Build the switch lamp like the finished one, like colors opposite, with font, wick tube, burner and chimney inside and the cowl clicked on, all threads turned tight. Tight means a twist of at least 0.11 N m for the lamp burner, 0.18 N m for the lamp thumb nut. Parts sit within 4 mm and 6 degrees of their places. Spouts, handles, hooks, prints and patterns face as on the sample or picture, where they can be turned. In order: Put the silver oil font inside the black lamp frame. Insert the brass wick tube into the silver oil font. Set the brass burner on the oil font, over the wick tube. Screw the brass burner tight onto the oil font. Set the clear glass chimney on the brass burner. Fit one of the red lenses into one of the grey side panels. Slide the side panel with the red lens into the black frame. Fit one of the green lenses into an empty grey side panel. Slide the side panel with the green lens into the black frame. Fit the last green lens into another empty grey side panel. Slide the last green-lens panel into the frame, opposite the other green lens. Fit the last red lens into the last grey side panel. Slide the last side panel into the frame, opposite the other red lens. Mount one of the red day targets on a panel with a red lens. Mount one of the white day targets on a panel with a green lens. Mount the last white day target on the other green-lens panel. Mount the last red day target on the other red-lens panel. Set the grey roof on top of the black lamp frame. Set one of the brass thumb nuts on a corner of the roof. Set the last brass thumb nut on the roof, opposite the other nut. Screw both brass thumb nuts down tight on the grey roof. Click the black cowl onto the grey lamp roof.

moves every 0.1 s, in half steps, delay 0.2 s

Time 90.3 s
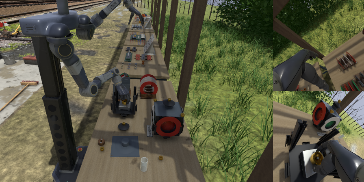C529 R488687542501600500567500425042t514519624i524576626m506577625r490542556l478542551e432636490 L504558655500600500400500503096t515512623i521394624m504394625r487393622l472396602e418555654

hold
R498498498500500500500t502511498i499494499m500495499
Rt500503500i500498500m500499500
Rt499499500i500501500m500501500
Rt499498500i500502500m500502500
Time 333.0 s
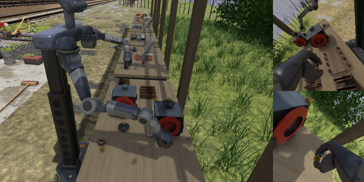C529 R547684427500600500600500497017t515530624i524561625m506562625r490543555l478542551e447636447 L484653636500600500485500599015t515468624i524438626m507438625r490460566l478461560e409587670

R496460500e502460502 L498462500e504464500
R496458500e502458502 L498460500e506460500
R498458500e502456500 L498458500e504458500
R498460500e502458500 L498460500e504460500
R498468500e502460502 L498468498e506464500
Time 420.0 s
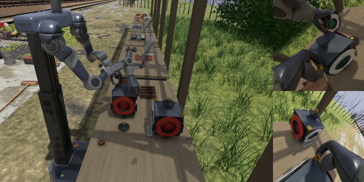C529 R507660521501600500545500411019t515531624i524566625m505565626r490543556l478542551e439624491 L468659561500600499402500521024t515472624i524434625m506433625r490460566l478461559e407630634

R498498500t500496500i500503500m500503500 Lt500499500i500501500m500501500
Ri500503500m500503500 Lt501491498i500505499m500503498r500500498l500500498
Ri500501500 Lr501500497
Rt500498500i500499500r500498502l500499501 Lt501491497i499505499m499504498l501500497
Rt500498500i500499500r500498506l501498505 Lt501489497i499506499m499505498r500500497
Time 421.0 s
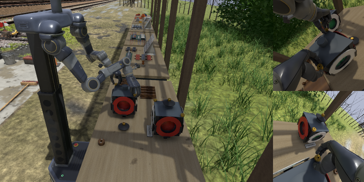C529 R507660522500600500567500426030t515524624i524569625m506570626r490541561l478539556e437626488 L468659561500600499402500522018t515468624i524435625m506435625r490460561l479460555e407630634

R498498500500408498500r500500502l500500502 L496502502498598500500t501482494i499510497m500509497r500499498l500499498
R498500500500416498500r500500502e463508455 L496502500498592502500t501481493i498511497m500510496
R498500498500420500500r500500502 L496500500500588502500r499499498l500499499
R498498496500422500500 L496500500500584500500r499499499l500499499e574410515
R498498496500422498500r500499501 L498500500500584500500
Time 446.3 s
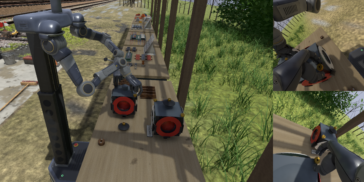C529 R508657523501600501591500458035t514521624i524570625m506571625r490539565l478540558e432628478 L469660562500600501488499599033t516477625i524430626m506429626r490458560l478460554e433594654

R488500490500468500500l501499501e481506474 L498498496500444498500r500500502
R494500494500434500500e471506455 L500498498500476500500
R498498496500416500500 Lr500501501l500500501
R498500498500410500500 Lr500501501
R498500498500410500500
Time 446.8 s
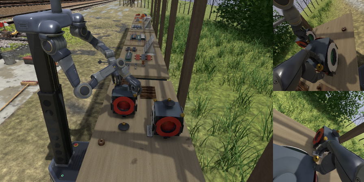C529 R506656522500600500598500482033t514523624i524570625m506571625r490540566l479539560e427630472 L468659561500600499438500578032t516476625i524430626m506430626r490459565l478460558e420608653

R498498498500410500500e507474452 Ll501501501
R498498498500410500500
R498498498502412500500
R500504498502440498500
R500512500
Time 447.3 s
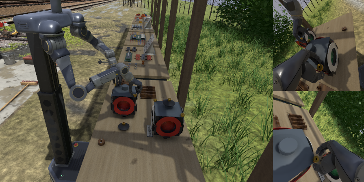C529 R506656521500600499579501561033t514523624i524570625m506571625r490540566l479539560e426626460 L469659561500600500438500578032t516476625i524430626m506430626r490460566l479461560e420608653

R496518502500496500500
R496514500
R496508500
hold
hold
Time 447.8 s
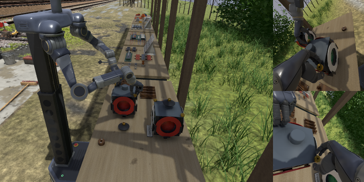C529 R506659521500600500560500580033t514523624i524570625m506571625r490540566l479539560e428623458 L469659561500600500438500578032t516476625i524430626m506430626r490460566l479461560e420608653

hold
hold
R498498498
R500498498
R500496498
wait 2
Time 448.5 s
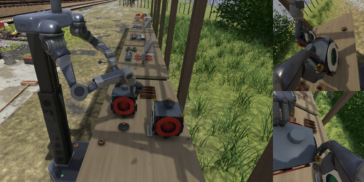C529 R507660521500600500560500580033t514523624i524570625m506571625r490540566l479539560e428624459 L469659561500600500438500578032t516476625i524430626m506430626r490460566l479461560e420608653

hold
Lt499493500i500508500m500507500
Lt500498500i500502500m500501500
Lt500492499i499504499m500504499r500500499l500500499
Lt500495500i500506500m500506500r499500500l500499500
Li500505500m500505500
Lt500500499i500501500m501500500r500500501l500500501
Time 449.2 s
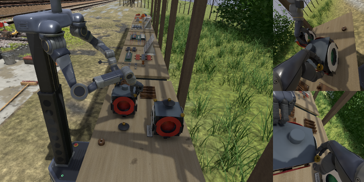C529 R507660521500600500560500580033t514523624i524570625m506571625r490540566l479539560e428623459 L469659561500600500438500578024t515472624i524434625m506433625r490460566l479461559e420608653

Lt501493498i499501499m500502498r500500499l500500499
Lt501487496i499504498m500505497r500500497l500500497
Lt501484495i499507497m500507497r500500497l501500497
L498498500r500500497l501499497
L498498500500512500500i499508498m500508498r500500497
L498500500500540500500m499508497l501500498
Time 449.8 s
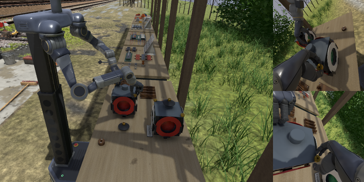C529 R507660521500600500560500580033t514523624i524570625m506571625r490540566l479539560e428623459 L469659561500600500438500578018t515469624i524436625m506435625r490460564l479461557e420608653

L498500498500564500500t501486496r500500497l500500498
L498498498500572500500l500500498
L498498498500574500500e552462487
L496498498498576500500t494487496i498509497m501505498r500499498l500499498
L496498498498564500500
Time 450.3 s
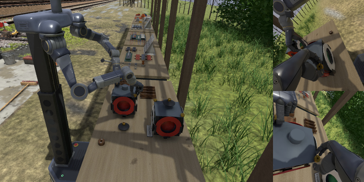C529 R507660521500600500560500580033t514523624i524570625m506571625r490540566l479539560e428623459 L469660562500600501473499596017t520468624i524435625m505437624r490460560l479460554e431594656

L498498498498536500500t490487496r500499498l500499498
hold
hold
Lr500499499
hold
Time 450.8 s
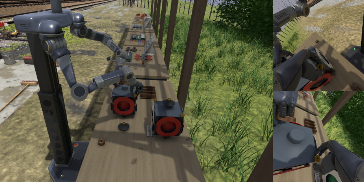C529 R507660521500600500560500580033t514523624i524570625m506571625r490540566l479539560e428624458 L469660561500600500516500599018t519469624i523435625m506437624r490459557l478459551e437594651

Rt501502500i500498500m500498500
Rt501510500i500489500m500489500 Lt493485495m501504499r499498499
Rt500511500i500489500m500489500
Rt501508499i499496499m500496499r500500499l500500499
Rt502521493i498493497m499492496r500500497l500500498
Rt504534485i497486494m499485492l500500497
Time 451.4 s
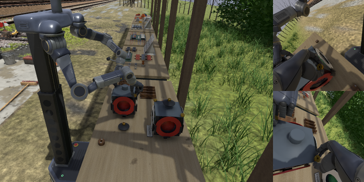C529 R507660521500600500560500580020t515529625i524563626m507564626r490540566l479539560e428624458 L469660561500600500516500599018t518469624i523435625m506437625r490457556l478458551e437594651

Rt505538481i498482493m499482491r500500497l501500497
Rt505538480i498481492m499481490r500500497 Lt493485495i500507499m500506498
Rr500500497l501501498
Rr500500497l500500498
Rr500500497l500500498 Lt495485495i499504499m500507497
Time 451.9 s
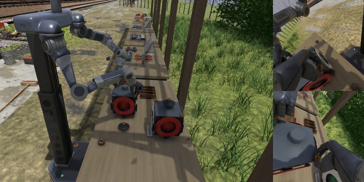C529 R506660521500600500560500580016t516532624i524563625m506564625r490540562l479539556e428624458 L468659561499600500516500599018t515469624i523437625m507436625r490457556l478458551e437594651

Rl500500498 L502498498500500498500
Rr500501498l500501498
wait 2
R498498502502508500500i496481492r499501499l500501499
R498498502502520500500
R498498502500526500500
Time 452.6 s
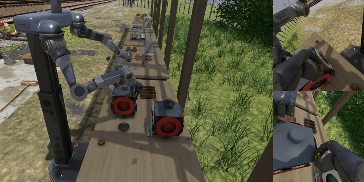C529 R506660521500600500560500580015t516532623i525562625m505563624r491541558l479540552e428624458 L468659561500600500516500599018t515470624i524438625m507436625r490457556l478458551e437594652

R498498502500526500500r500501499l500501499e494506504
R500498502500526500500
R500498500500526500500
R500498500500526500500
R500498500500528500500
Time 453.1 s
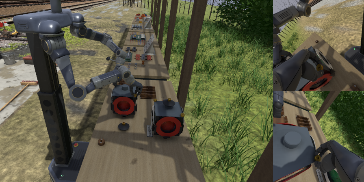C529 R506660521500600501576500565015t512532623i525561624m505564624r490542556l478542551e425626460 L468659561500600500516500599018t515470624i524438625m507436625r490457556l478458551e437594651

R500498498500528498500 Lt496485495
R500498498500528498500t513538480i496484493r500501499
R500498498500528500500
R500496498500526500500
R500496498498518500500t516537481m501480490
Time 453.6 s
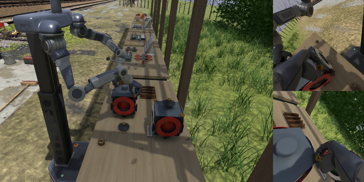C529 R506660521500600501589499545014t508533623i525560624m505564624r490542556l478542551e423629463 L468659561500600500516500599018t515470624i524438625m507436625r490457556l478458551e437594651

hold
R500496498500504500500t518537480
hold
Rt518538480i495483493
Rt517538480i495480492m497481491
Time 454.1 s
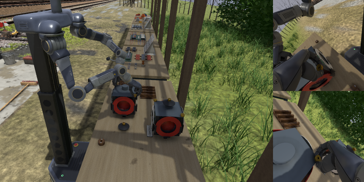C529 R506660521500600500594500533015t508533623i526560624m508565624r490543556l478542551e422630465 L468659561499600500516500599018t515470624i524438625m507436625r490457556l478458551e437594651

R496498504500510500500
R496498504500520500500t517538479i495479491
R496498504500526500500 Lt497485495
R496498504500528500500
R496498502500520500500
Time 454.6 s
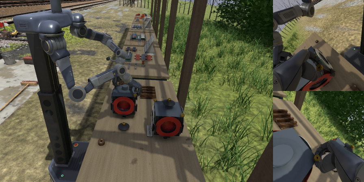C529 R507660521500600500597500526015t510532623i525563625m508563624r490543556l478542551e422631466 L468659561500600500516500599018t515470624i524438625m507436625r490457556l478458551e437594652

hold
hold
R498498500500514500500e510496502
R498498500500526500500
R498498500500530500500
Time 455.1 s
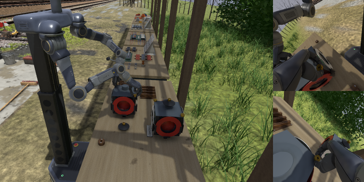C529 R507660521500600500599499514017t514531623i523563625m508564624r490543556l478542551e422631468 L468659561500600500516500599018t515469624i524438625m507436625r490457556l478458551e437594651

R498498500500528500500
R496498500500518500500
hold
hold
Rt511531486i498484494m498485493
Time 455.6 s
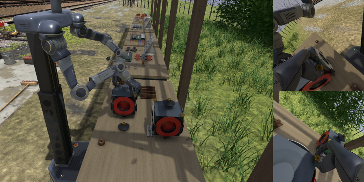C529 R506660521501600500600499493017t514532623i523563625m508564624r490543556l478542551e424631471 L468659561500600500516500599018t515469624i524438625m507435625r490457556l478458551e437594651

Rt504511497i499494498m499495498
Rt500499500i500501500m500501500
Rt500498500i499502500m501502500
R498498498t501497500i499503500m501502500
Rt501496500i499504500m501503500
Rt501493500i500506500m499505500r500498504l500498504
Rt501495500i501505500r500499503l500499503
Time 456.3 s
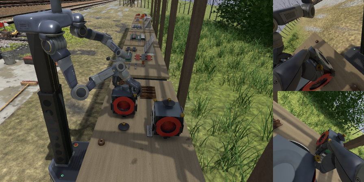C529 R506659521500600500600500492023t514529624i523566625m508567625r490543556l478542551e424631471 L468659561500600500516500599018t515469624i524438625m507435625r490457556l478458551e437594651

Ri501501500m499501500r500498507l501498506
Rm499499500r500499504l500500503
R498500498500494500500t500500501l500500503
R498500498500456500500r500500502l500500502
R498502498500416500500r500500502e491488454
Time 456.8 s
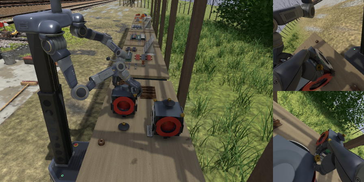C529 R506659521500600500600500492033t515523624i523571625m507571625r490540562l478540556e424631471 L468659561500600500516500599018t515469624i524438625m507435625r490457556l478458551e437594651

R498500496500398500500r500500502 Lt498485495m499508497
R500498494500394500500r500500502l501500501
R500498496502394500500
R500498498502402498500
R500496498502438498500l500499501
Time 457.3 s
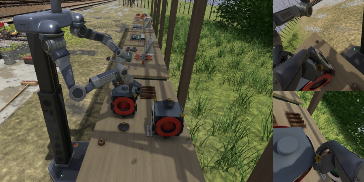C529 R506660521500600499581501559032t515523625i523570625m506571625r490540565l478540558e425627461 L468659561500600500516500599018t516469624i524438625m506436625r490457556l478458551e437594651

R500496498502478500500
hold
hold
hold
hold
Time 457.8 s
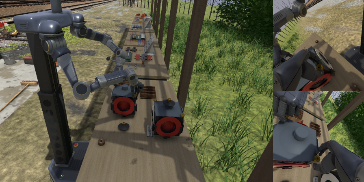C529 R507660521500600500545500589032t515523625i523570625m506571625r490540566l479539560e432620457 L468659562500600500517500599018t516469624i524438625m506436625r490457556l478458551e437594652

R498502498
hold
hold
R498500498
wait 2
Rt500509500i500493500m500492500
Rt500511500i500489500m500489500
Rt500503499i500499500m500499500
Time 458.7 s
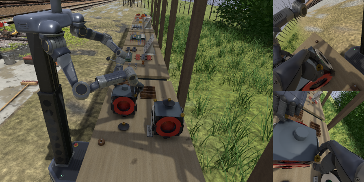C529 R507660521500600500545500589032t515523625i523570625m506571625r490540566l479539560e432620457 L468659562500600500517500599018t516469624i524438625m506436625r490457556l478458551e437594651

Rt501506498i500499499m500500499r500500499l500500499
Rt501512496i499498499m500497498r500500497l501500497
Rt502516495i499494498m500494497
Rt501514496m500495498r500500497l501501497
Rt501514496i500493498m500494498r500500497l501500497
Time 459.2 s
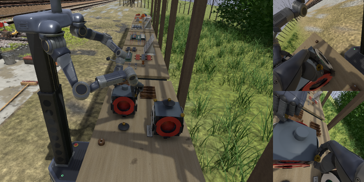C529 R507660521500600500545500589020t515530624i523565625m506565625r490540565l479539559e432620457 L468659561500600500517500599018t516469624i524438625m506436625r490457556l478458551e437594651

R498498500500516500500
R498498500500546500500i499494499r500500497l500500498
R498498500500566500500r500500497l500500498 Lt496485495i499505498
R498498500500574500500t504515496l500500498
R498498500500576500500e475526526
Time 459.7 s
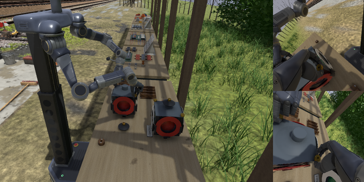C529 R507660521500600500559500581018t513531624i524563625m507565624r491540560l479539554e429623458 L468659561499600500517500599018t516469624i524438625m506436625r490457556l478458551e437594651

R498500500500576500500t507514496r499501498l500501499 L502498498
R498498500500558498500
R500498498500528498500
R500500496500508500500t509514496m499492497r500502499l500501499
hold
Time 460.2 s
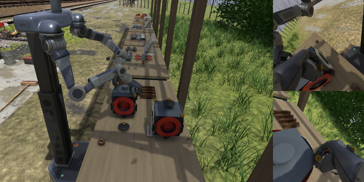C529 R506660521500600501596499530018t511531624i524563625m507566625r490541557l479540552e422630465 L468660562500600500516500599018t515469624i524438625m506435625r490457556l478458551e437594651

hold
Rt504507498i499497499m500498499 L500498498t498492498i500502500m500504499
R498498500t499500500i500499500m500501500r500499500l500500501 L496498500t500499500i500499500m500500501
R500496500t499499500i500501500m500502500 L496494500t500501500i500498500m500498500
R498494500t500497500i500503500m500503500 L498492500t500503500i500497500m500497500
